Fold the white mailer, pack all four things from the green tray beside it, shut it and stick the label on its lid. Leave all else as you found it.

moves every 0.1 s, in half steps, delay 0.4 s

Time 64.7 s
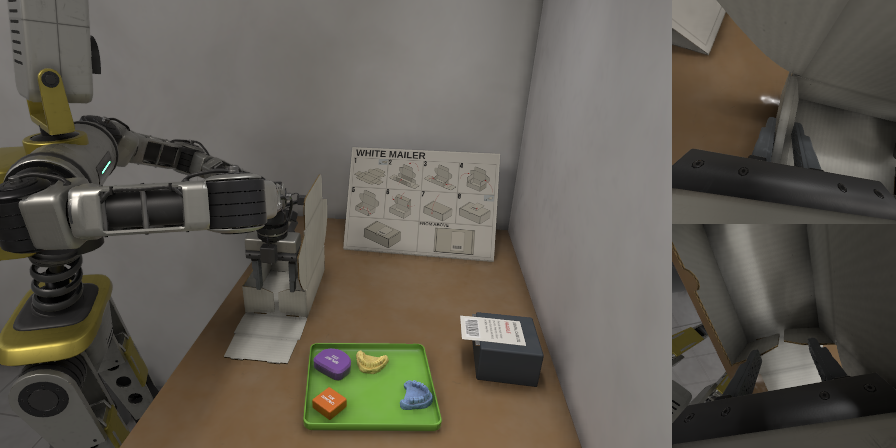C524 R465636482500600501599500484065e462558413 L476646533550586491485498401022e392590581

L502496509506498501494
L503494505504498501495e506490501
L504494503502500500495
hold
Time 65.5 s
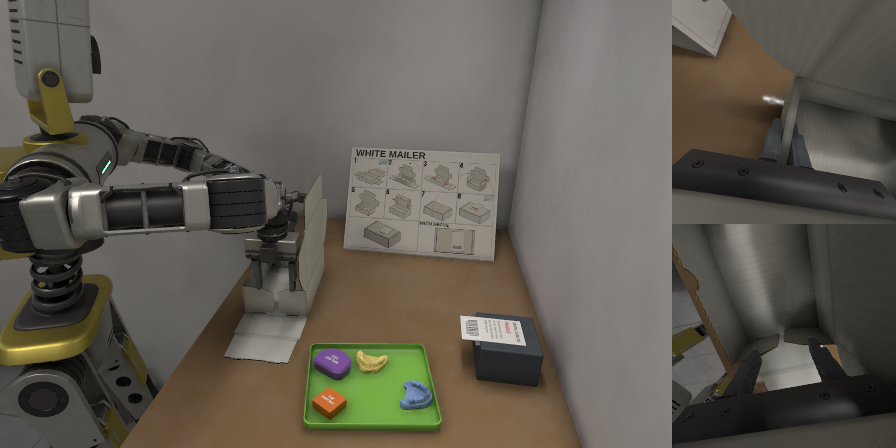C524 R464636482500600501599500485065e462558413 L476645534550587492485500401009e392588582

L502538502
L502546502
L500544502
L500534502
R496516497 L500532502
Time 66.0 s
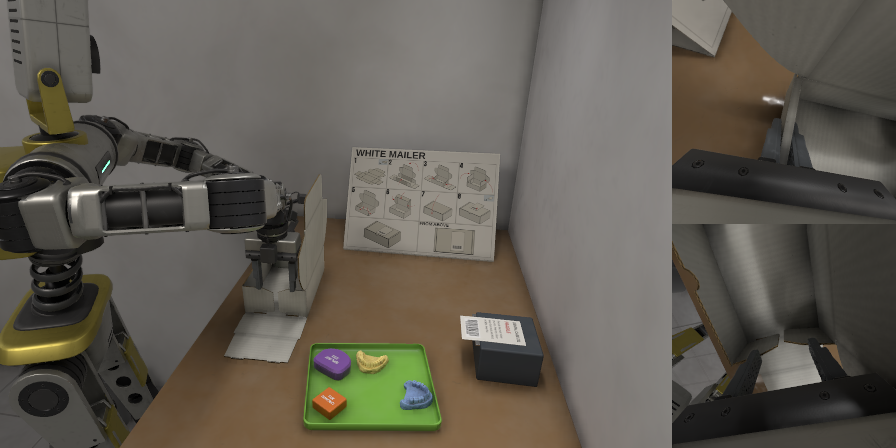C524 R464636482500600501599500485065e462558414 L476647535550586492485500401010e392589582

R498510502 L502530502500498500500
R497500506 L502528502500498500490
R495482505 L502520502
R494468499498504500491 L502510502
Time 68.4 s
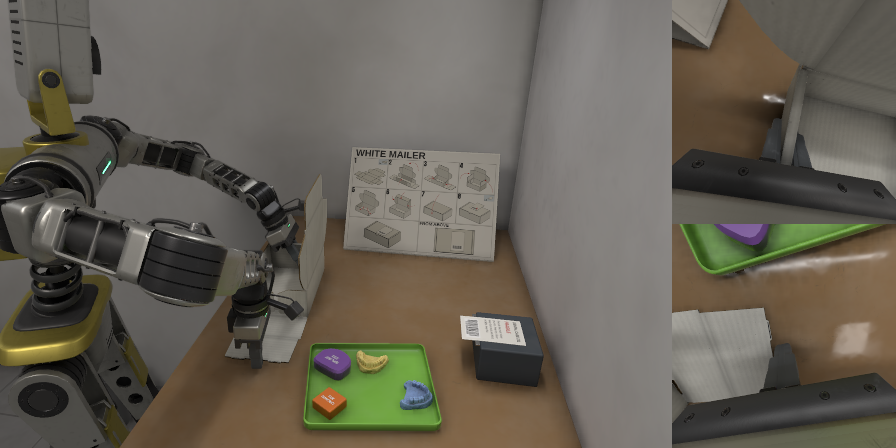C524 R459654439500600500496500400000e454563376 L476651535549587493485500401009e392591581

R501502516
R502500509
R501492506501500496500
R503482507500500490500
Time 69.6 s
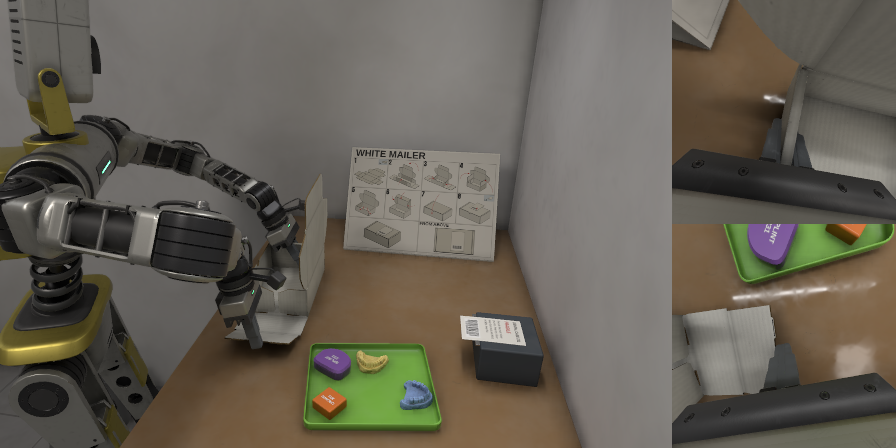C524 R459643443524597496495497400000e456558381 L477651535549587493485500401009e392590581

R520446579505508487500
R521462573503504494540
R521478563502502500528
R520490555500500500532
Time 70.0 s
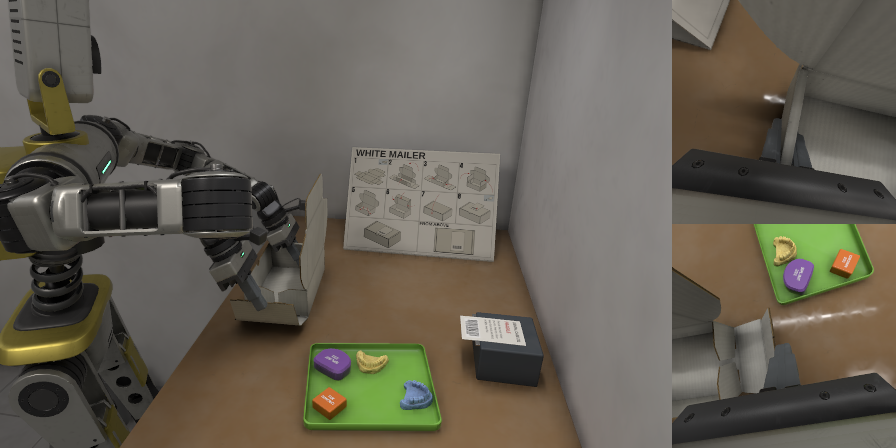C524 R462628456547588493489498401000e460552396 L477651535549587493486500401009e392590581

R517506550
R511518547500500500519e500510545
R509532538e498514542
R507542530e500526533
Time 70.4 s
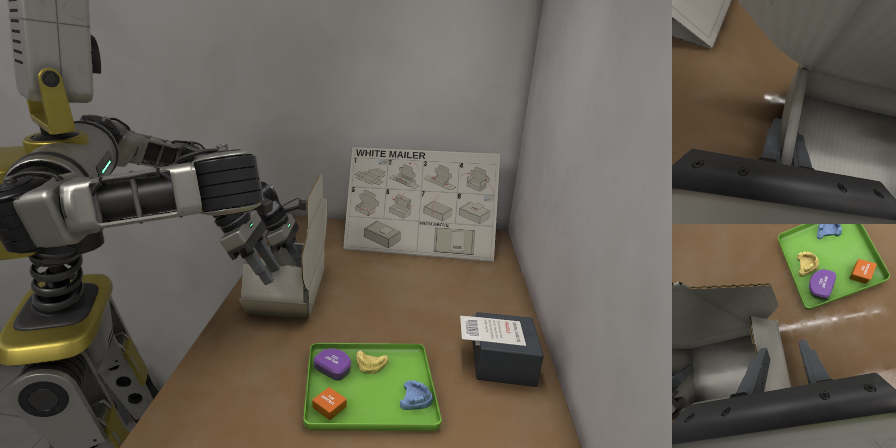C524 R466620470549587493485500401057e461549409 L477651535549587494487500401009e392590581

R504548521e501534525
R503550517500500500493e500530522
R503548517
R503544519500500500486
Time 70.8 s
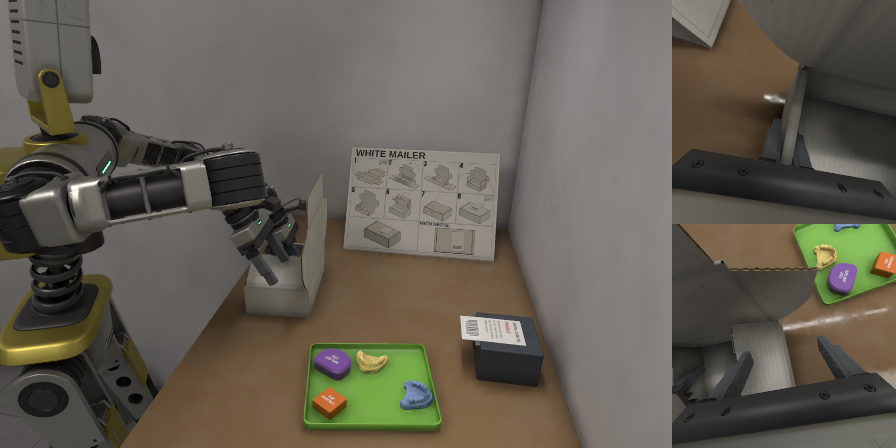C524 R468625480549587493486500401090e461551419 L476651535549587493486500401009e392590581

R503538515
R501536506500500500489
R500532500
R501532496500500502489
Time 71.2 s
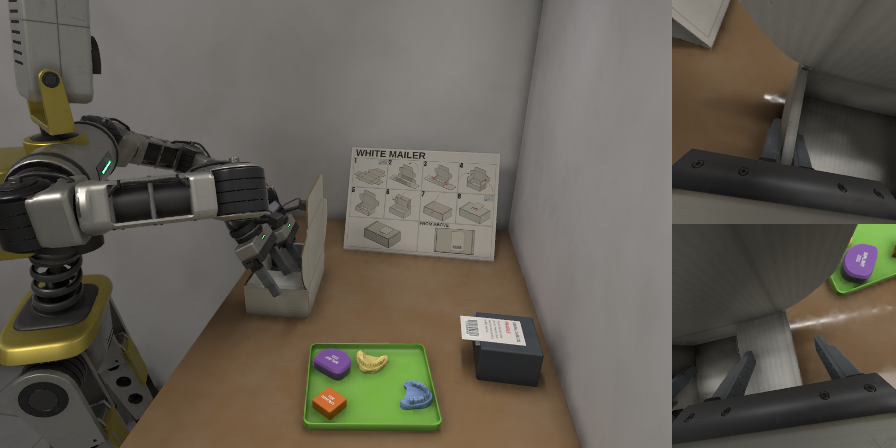C524 R469635484550586493485500401070e461558424 L477651535549587493486500401009e393590581

R501530494
R500526490500500500491
R498520489
R498514489498500500479
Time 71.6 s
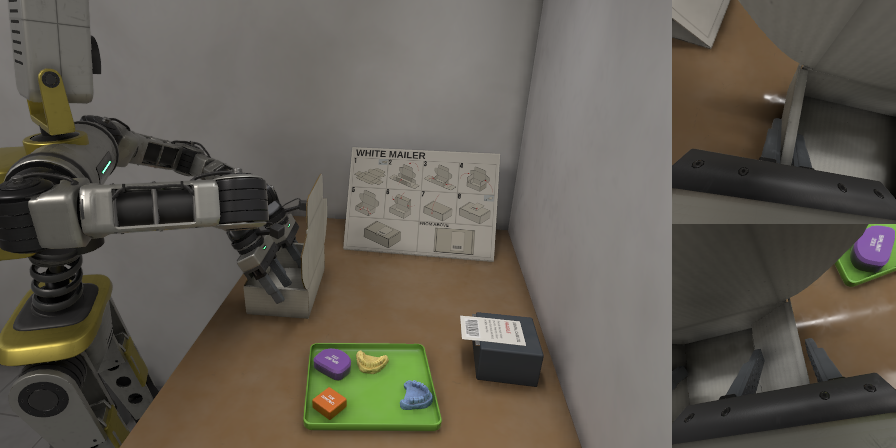C524 R469642485550586493485501401048e461563427 L477651535549587493486500401009e393590581

R499506485e501496496
R497502483498500502490e502492490
R497500481496500501490e501494492
R499500485495500503490
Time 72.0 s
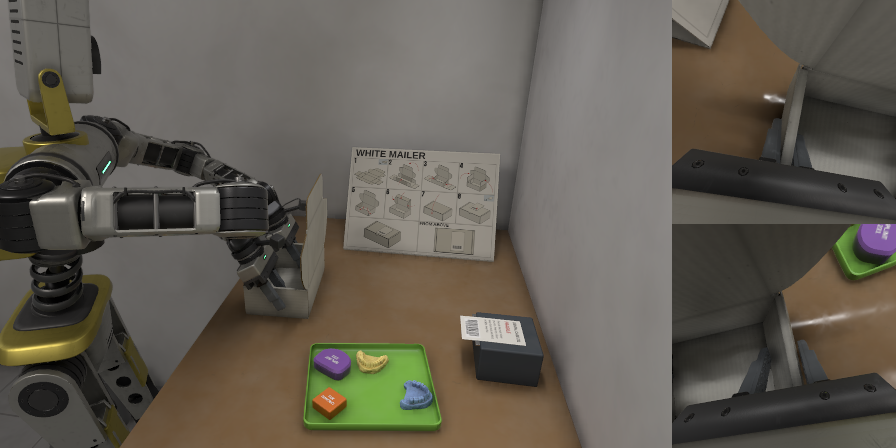C524 R468647483550586493485500401027e461566426 L476651535549587493486500401009e393590581

R502498490495500503491
R501496494496500501493
R502494498496500499495
R502492500496500499495
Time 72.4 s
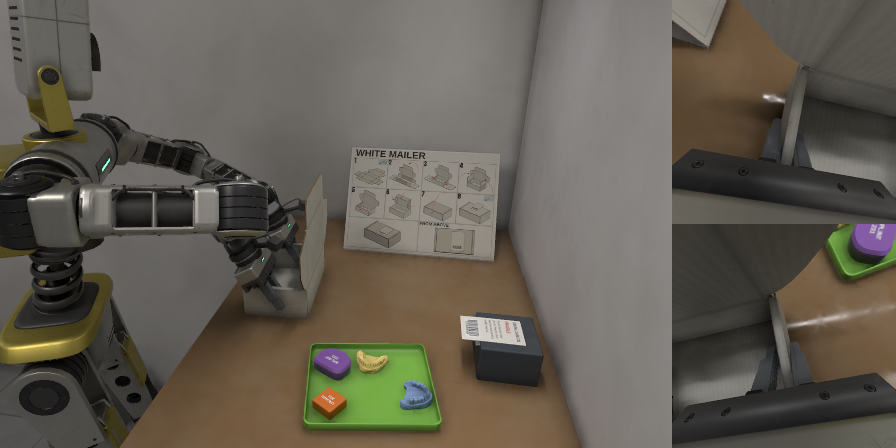C524 R468646481550586495486502401016e461565424 L476651534549587493485500401009e393590581

R502494500498500500495
hold
R502496500
hold
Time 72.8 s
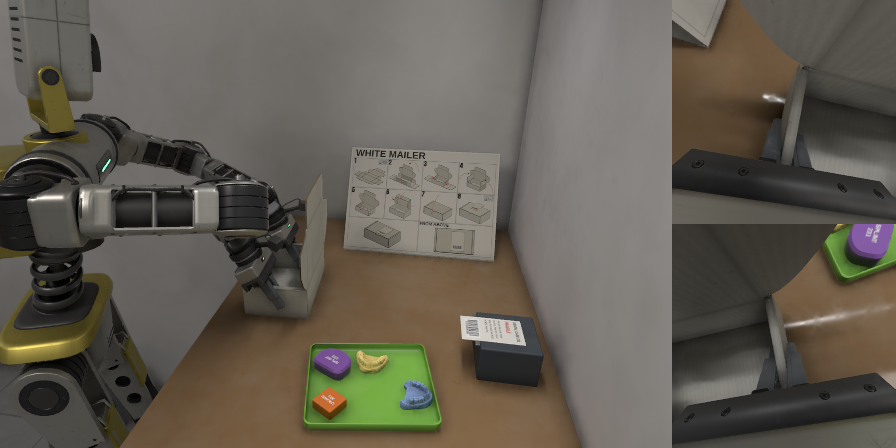C524 R468646480549587493486500401009e461565424 L476651534549587492486499401009e393590581

R502498500502500498509
R502506500
R500514500
R500524500
R500536500
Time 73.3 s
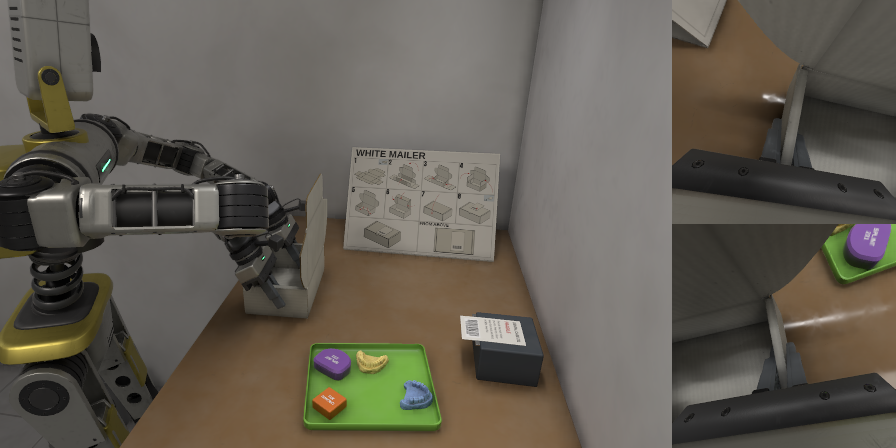C524 R468646480549587492486499401009e461564424 L476651534549587492486499401009e393590581

R500540500
R502540500
R502532500
R502532498e498510512
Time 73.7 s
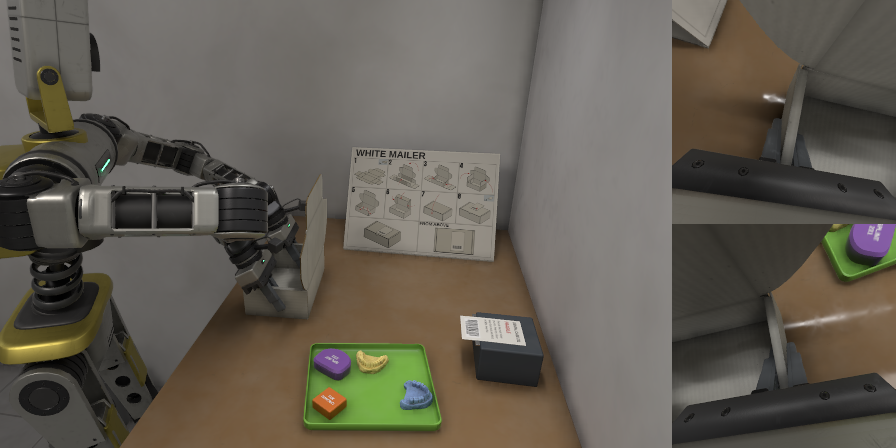C524 R468648480550586493486500401010e461566424 L476651534549587493486500401009e393590581

Re498510512
R504526499499500496490
R504512499 L500502502
R508500500 L500498500
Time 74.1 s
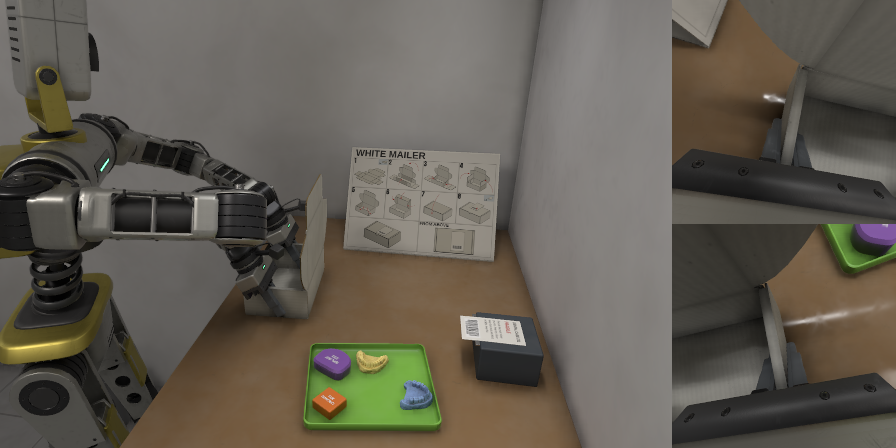C524 R468651480548587493486501401010e461568424 L476651535549587493486500401009e393590580

R523496494499492496500 L503498496500492498500
R543496488499484496500 L508498491500484498500
R558498483498478498500 L509500483500478500500
R569500481500474498500e506478460 L512500482500474500500
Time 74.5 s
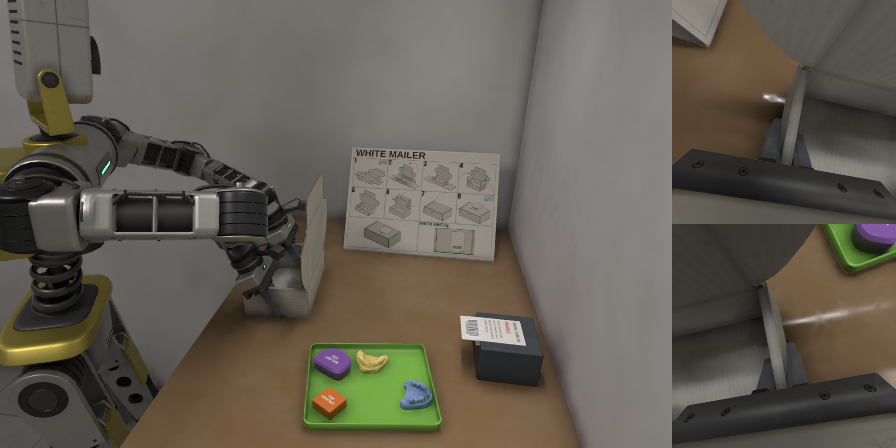C524 R467651480548588494486500401009e461568424 L476651535549587493486500401009e393591581

R568500483500474498500 L510500480500474500500e529512475
R562500485500476498509 L510502481500476500509
R538512491500486498500 L507514487500486500500
R513526496498498500514 L501526496502496500514
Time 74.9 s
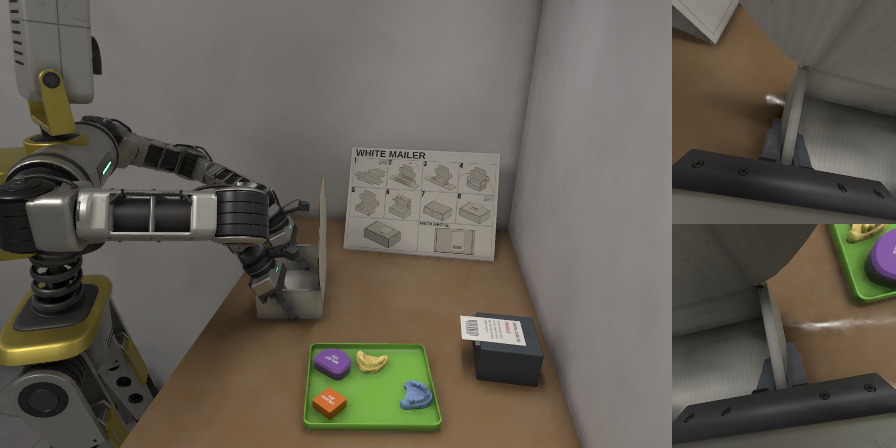C524 R477651478549587500500500400009e462566419 L478651533550586500500500400009e395593579

R503526494491502496500 L497528504508500500500
R504528491483502493500 L497528507518502501500
R504526489483502493500 L497528507516502501500
R503526493489502494500 L497526504510500500500
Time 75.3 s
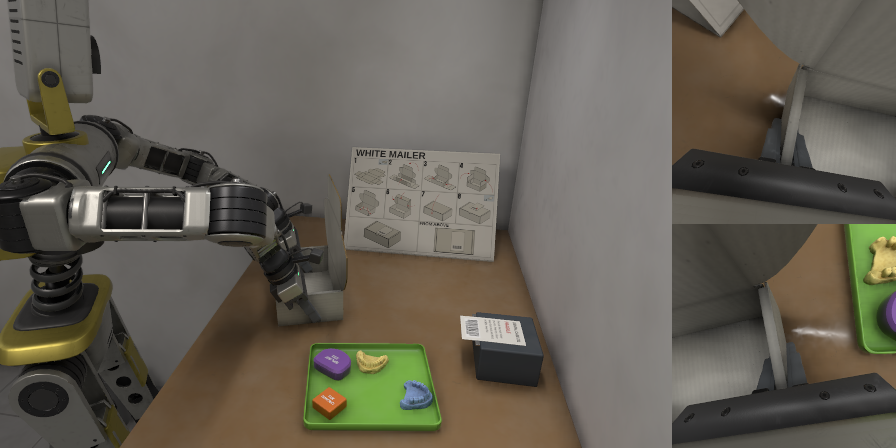C524 R487651475548587507515500401009e462562412 L480651530549587508515500401022e400595574

R503524494 L497524504
R503518496499502494503 L498518500503500496503
R502498500507502495500 L499498496495500495500
R501480504511502496500 L499480494489500494500
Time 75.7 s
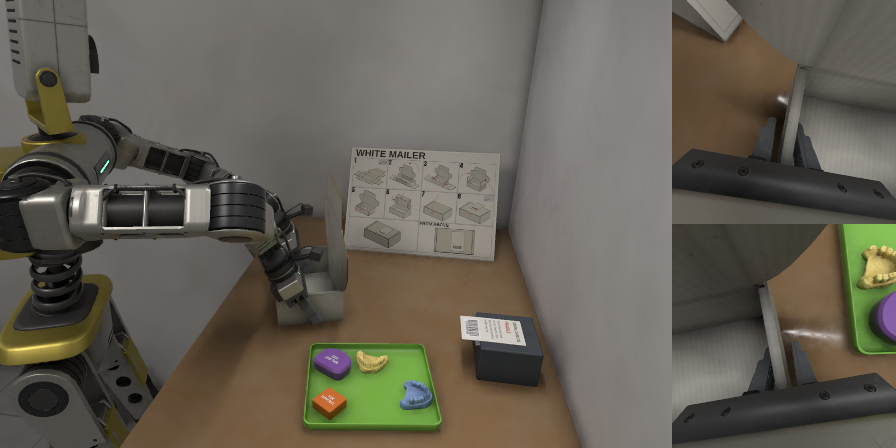C524 R487651474549587500515492402023e462562415 L480651531547587514514509401023e402595572

R501478504509502496500 L501476496491500494500
hold
R500496500
hold
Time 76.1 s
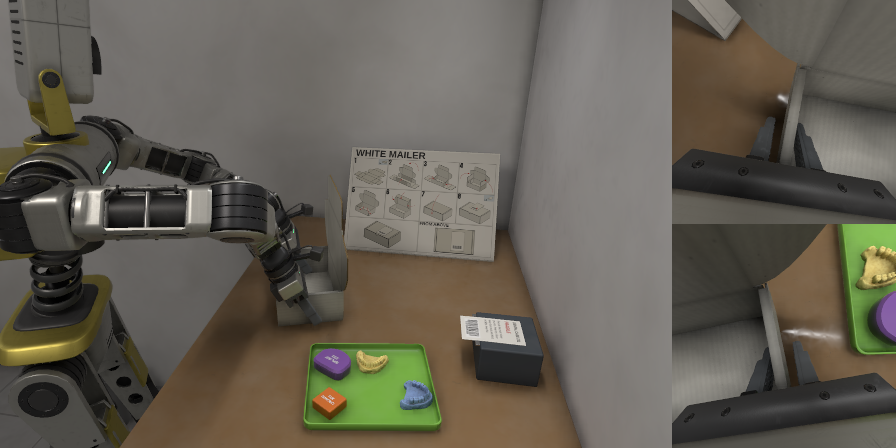C524 R488650474549587502515494401026e462562414 L479650530547588512514506401026e402595573

R500500502
hold
L500502500
hold
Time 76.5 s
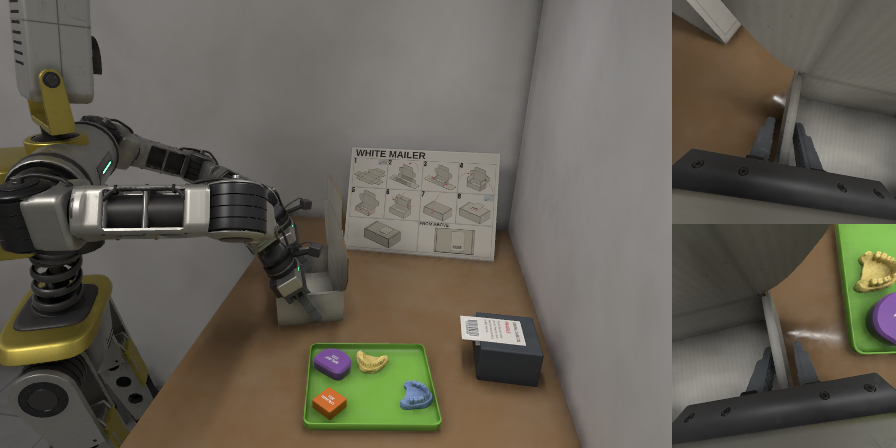C524 R488648474550587504514496401026e462560412 L480648530549587510514503401026e400595574

L500502500
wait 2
R498468500 L498468500
R498434500e498454487 L496432499
R498414500e496442481 L496414499
R498422491502504502513e493446474 L498418502500504500505
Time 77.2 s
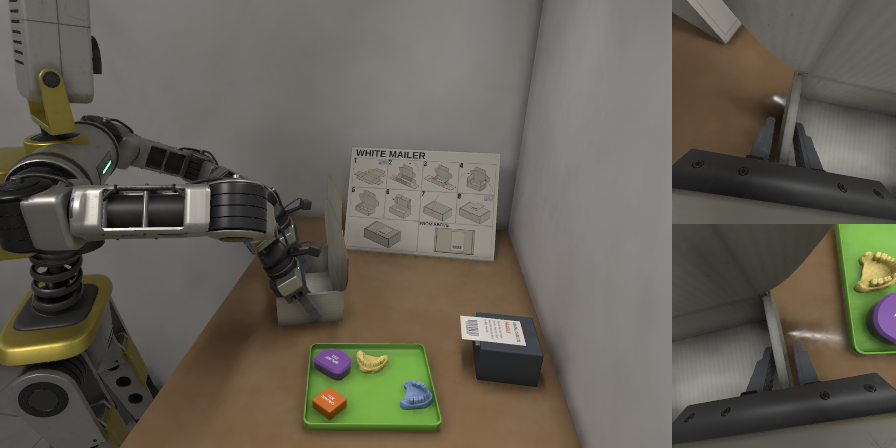C524 R487648475550586504514496401026e462560412 L479648530549587510514503401026e400595574

R499458453505526515500 L501436516496528497500e479460533
R502492415509548528512 L502454531493554497505
R507510400510558532500 L499462538491568494500
R513512399512562535512 L499462538491570494504
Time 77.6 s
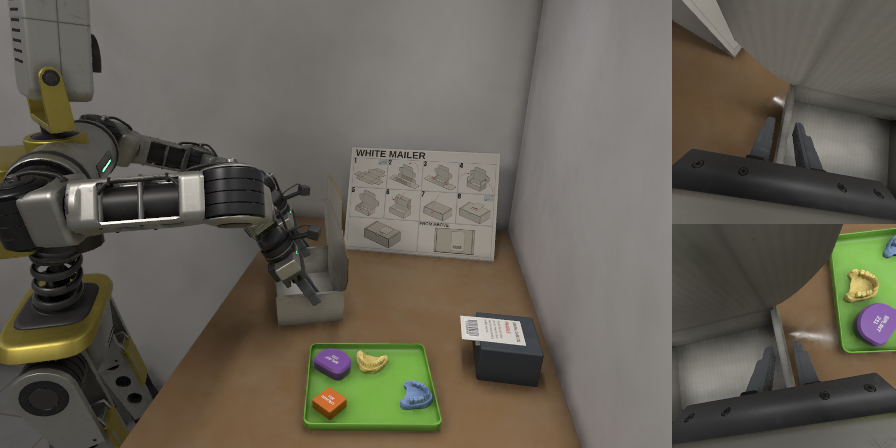C524 R487636474550586504514496401026e462552410 L479636530549587510514503401026e401590576

R527512401512562535500 L501462539491568494500
R538514407510558532506e485516448 L505464536491568494503
R540532428507546526500 L512464533491570492500
R534544451507532518500 L517466528491570492500
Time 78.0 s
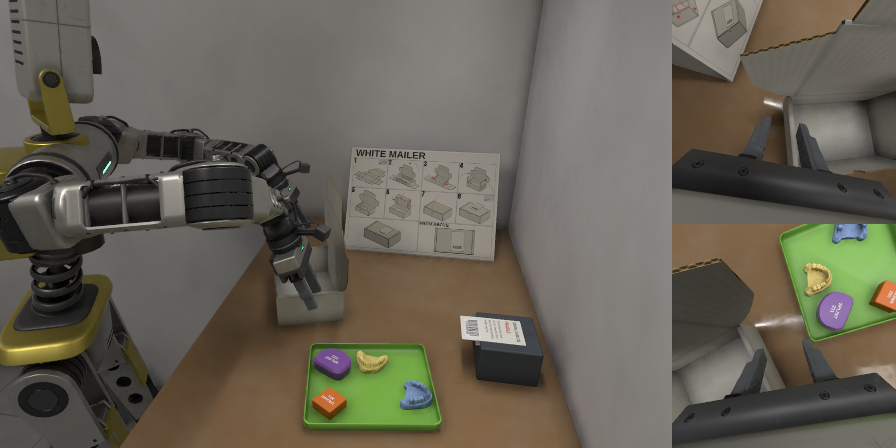C524 R487631459535594497485502401051e460550396 L479624535551585489481499402036e393582584

R517534475504518509500 L528470524491570494500
R506512491 L535472519491570494500
L534476515493558495500
L530484514495546495500
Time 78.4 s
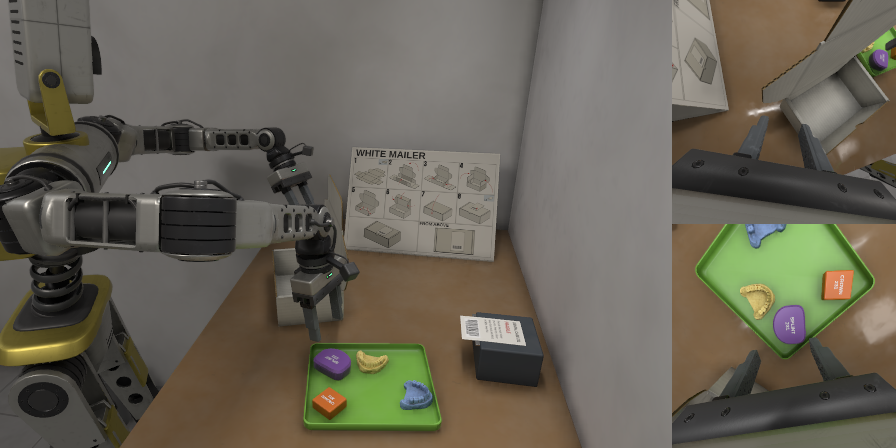C524 R494635440510599495445501416069e457554384 L480616544542581460436495424043e388578587

L528486513495540495500
L521490508496530497500
L509496504500514498500
hold
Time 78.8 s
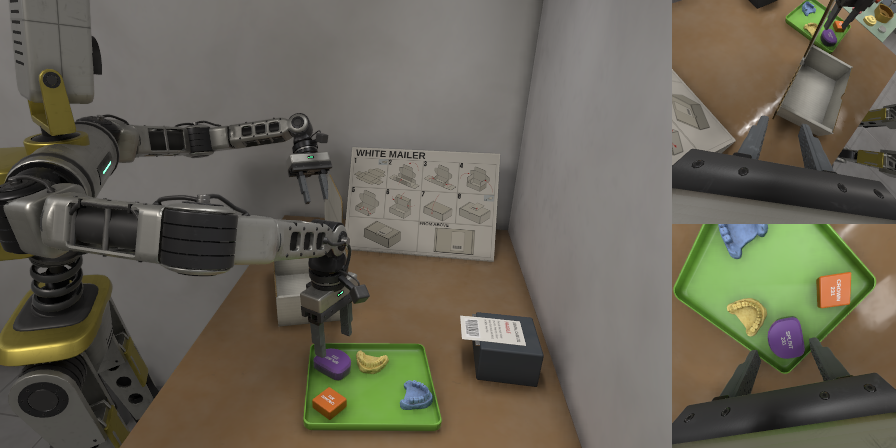C524 R497639437506600496439501421069e457557383 L487610548520576439407495463043e404577579

hold
hold
hold
R501522496500498500500
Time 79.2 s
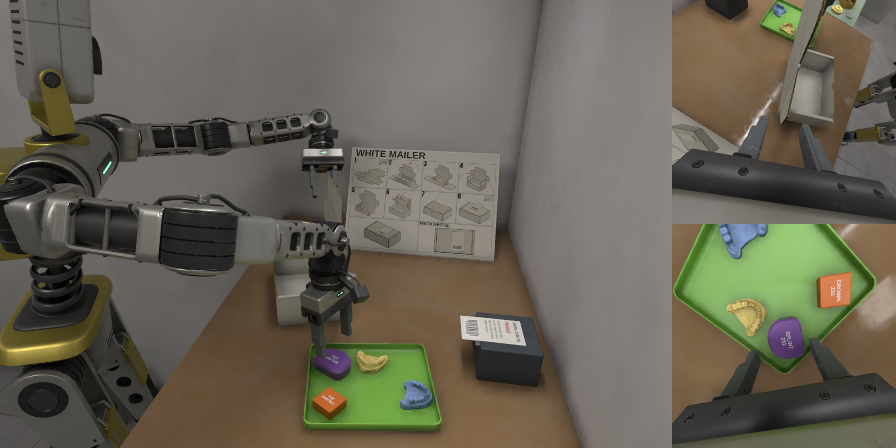C524 R497640437506600496439501421069e457557383 L491607549507574433401496485043e417573569

R501546494500494500500
R501556494
R500550498
R500534500
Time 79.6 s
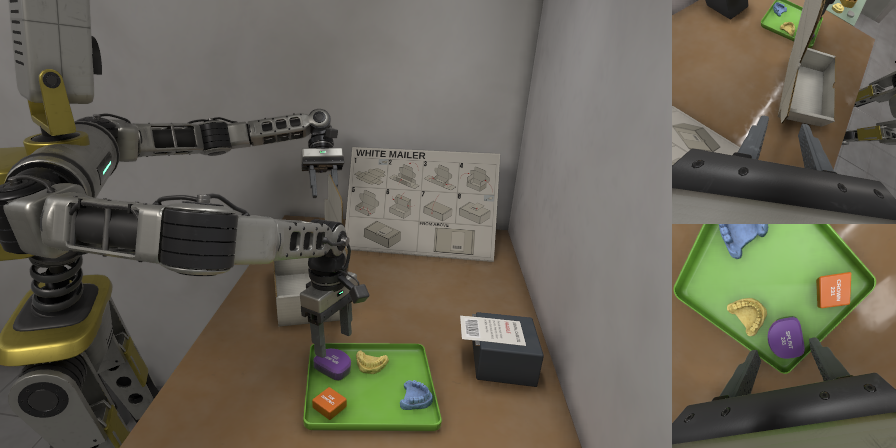C524 R497639437506600496439501421069e457557383 L491607550508574434401497484043e416573569

R500518500
R500508500
hold
hold
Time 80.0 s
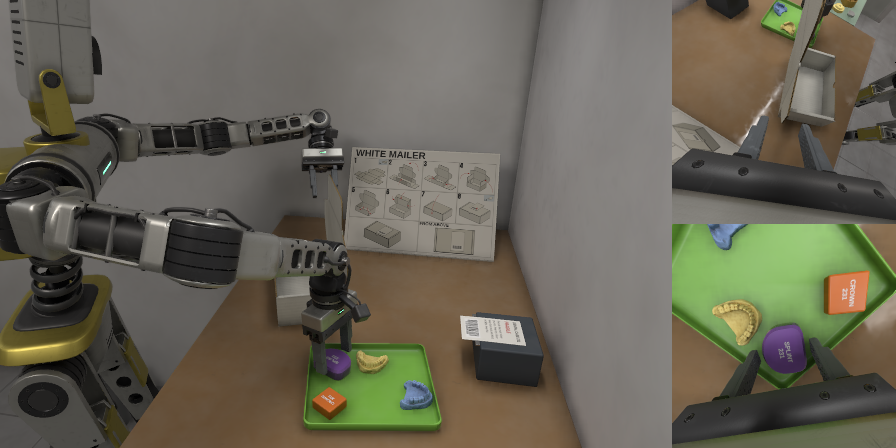C524 R497650436506600496441500419069e457563385 L491607550508574434401497484043e416573570

R500500500500500500497
hold
R500500500500500500487
hold
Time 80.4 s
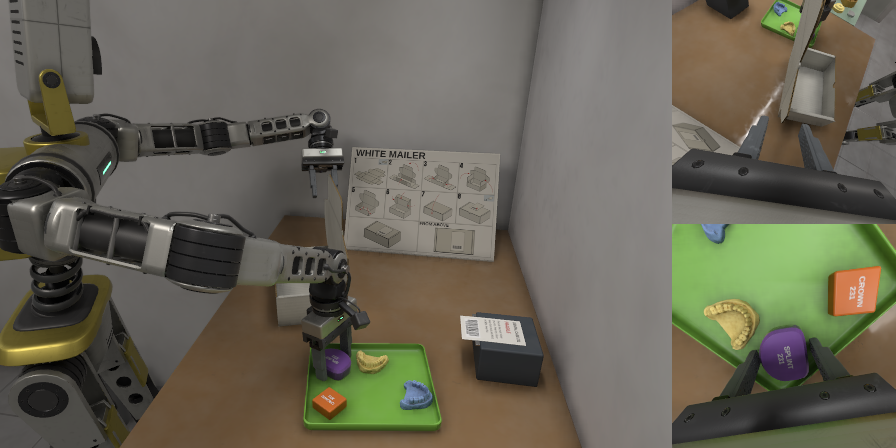C524 R497652436506600496441501419069e458564385 L491607550508574434401497484043e416573570

hold
hold
R500498500500500500494
R500488500e503488505
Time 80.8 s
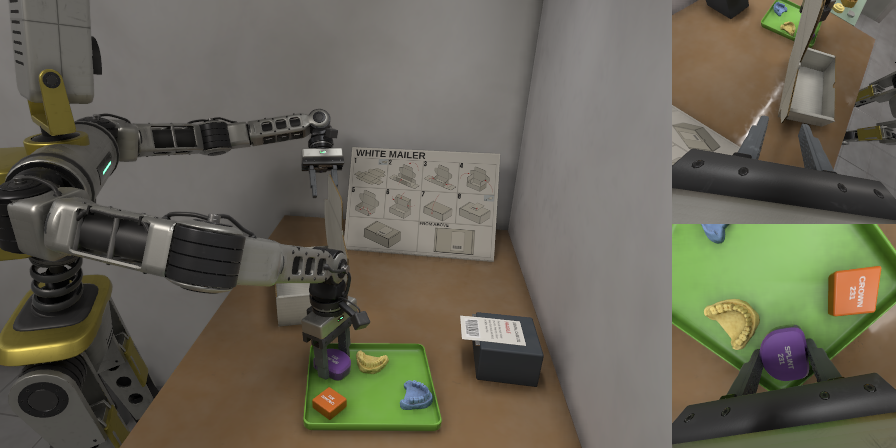C524 R497652436506600496441501419057e458564385 L491607550508574434401497484043e416573570

R500474500
R500450500
R500434498
R500452500
R498482500
hold
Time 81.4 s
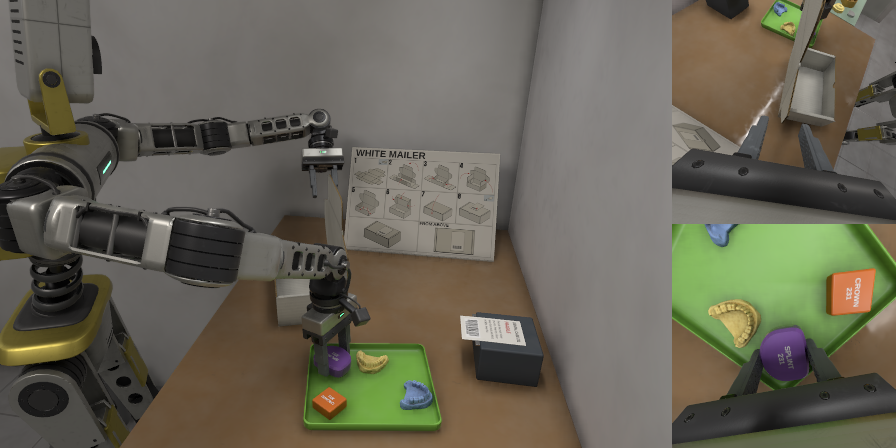C524 R497650436506600496441501419057e458562385 L491607550508574434401497484043e416572569

hold
R491464515500494500500
R478432532500486500500
R458444561498472500500e506464523
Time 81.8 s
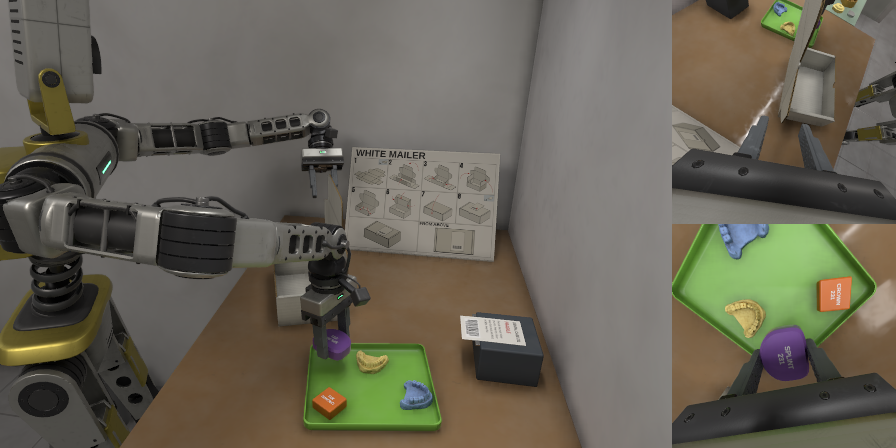C524 R497640436506600496441501419057e456558382 L491608550508574434401497484043e416573569

R442476591498460502500
R443496609500454502500
R452502615500452500500
R457504616500450500500e517502591
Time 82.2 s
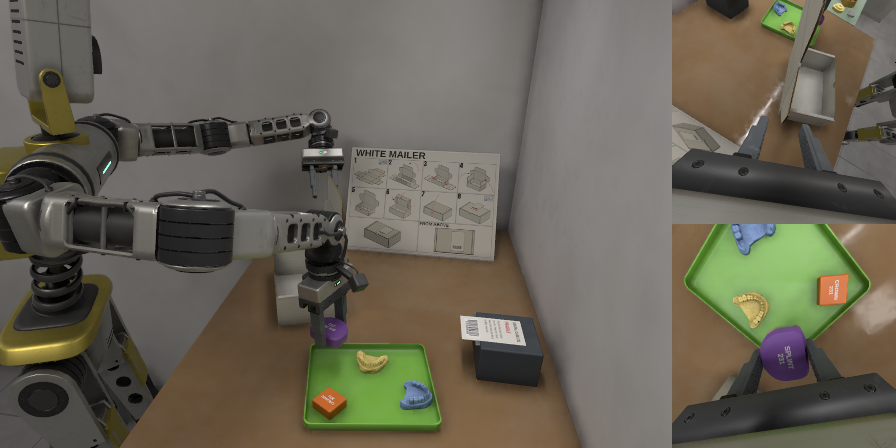C524 R495633439506600497445501417057e456554382 L491608550508574434401497484043e416573569

R461504621502450500500e512504598
R463504621502450500500e505510601
R466512612500454500500e498516595
R481546570500472500500
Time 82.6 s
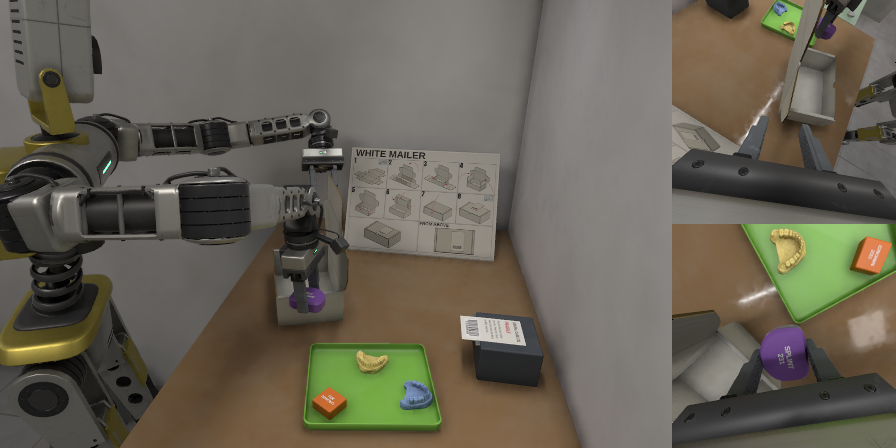C524 R483630461507600498475500403057e460553396 L491608550508575434401497484043e416573569

R496582524502490500500
R502592500
R503580496
R502552498
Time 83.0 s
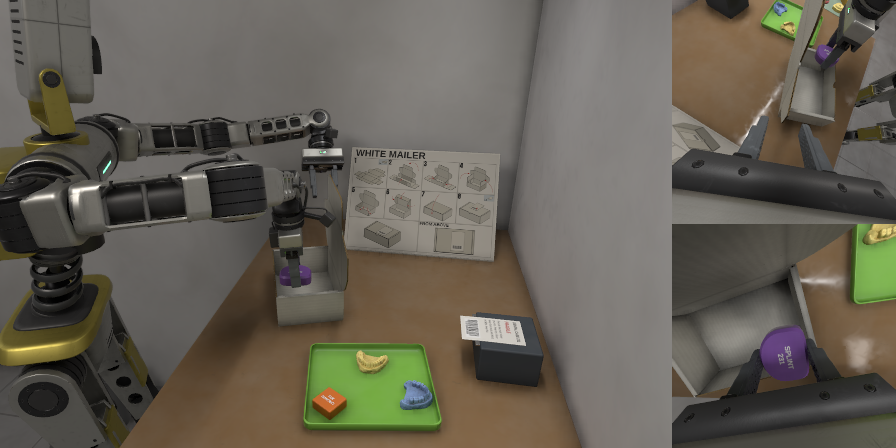C524 R475632486507600500511500401057e462555418 L491608550508575434401497484043e416573569

R500528500
R500510500
hold
hold
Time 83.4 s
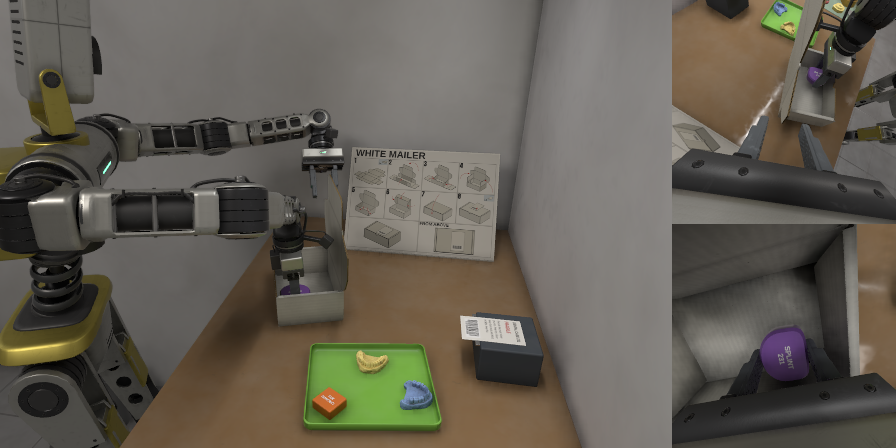C524 R474649490506600501516500401057e461566423 L491607550508575434401497484043e416573569

R500502498500500500510
R500502498500500500509
hold
hold
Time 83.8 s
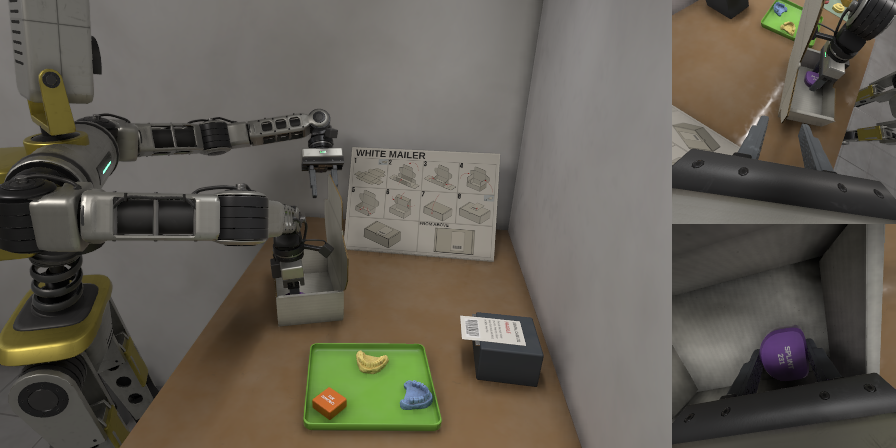C524 R474653490507600502516500401057e461568424 L491607550508574434401497484043e416573570

R500478500e502482500
R498438500e504454491
R498408500
R496398501
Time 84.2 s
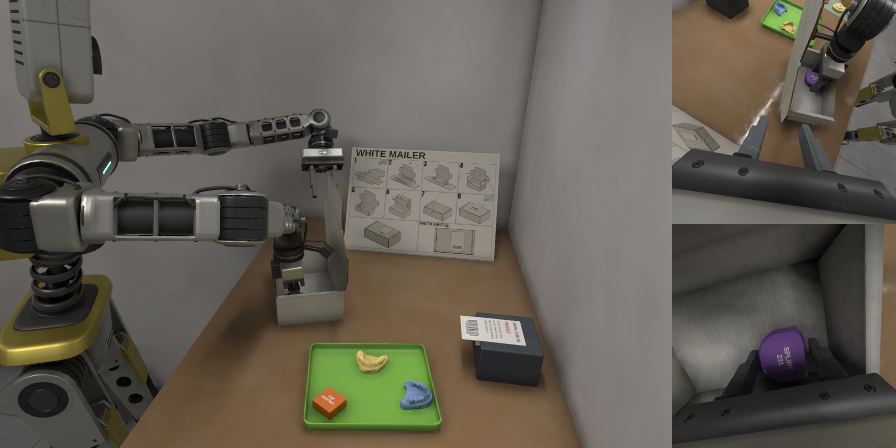C524 R474653489507600501516500401066e461568424 L491608550508574434401497484043e416573569

R505422474500508500500
R522464429498520500500
R534496397500528500500e500484413
R536506387500530500500e495490407
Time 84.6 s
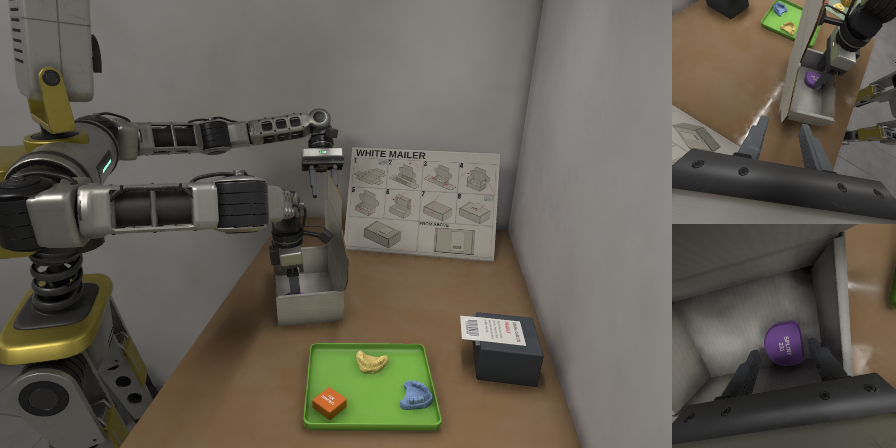C524 R474641489507600502516500401066e462560422 L491607550508574434401497484043e416572569

R539506389500532502500e489498406
R547506393500530502500e486502416
R560508401500528500500e486502436
R575506415498526500500
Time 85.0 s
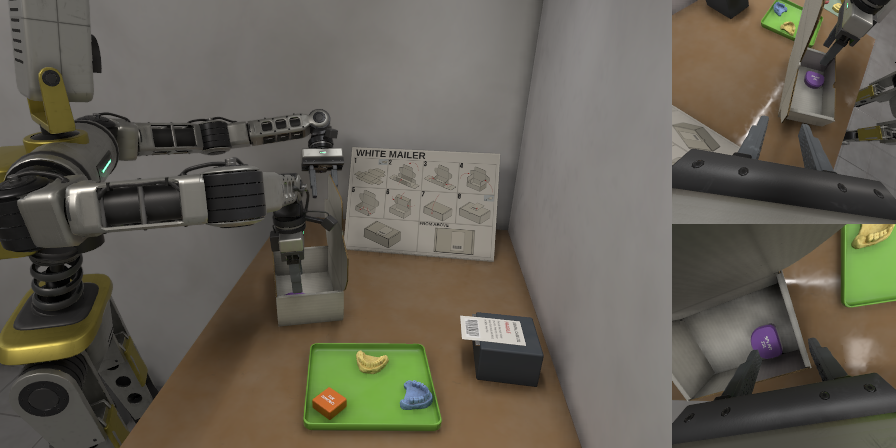C524 R478631476507600501503500400066e462554409 L491608550508574434401497484043e416573569

R591504430498524500500
R599504441500520500500
R590516454500516500500
R571536467498512500500
